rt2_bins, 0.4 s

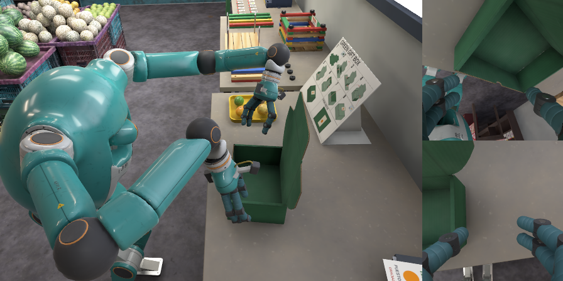R 529 -209 180, 37 1 -93, -1 -100 -1, 59, tips 0 -39 145, 12 38 147, -12 38 146. L 556 124 182, -25 -48 -84, 60 -76 26, 82, tips 0 50 145, 12 -48 147, -12 -49 147. Base. Camera 535 -711 790, -12 77 -63, 99 12 -4

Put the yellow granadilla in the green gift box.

0 128 128 128 128 128 128 135 128 128 128 128 128 128 128 128 128 128 145 125 160 91 93 89 128 128 128 128 128 128 128 128 128 128 128 128
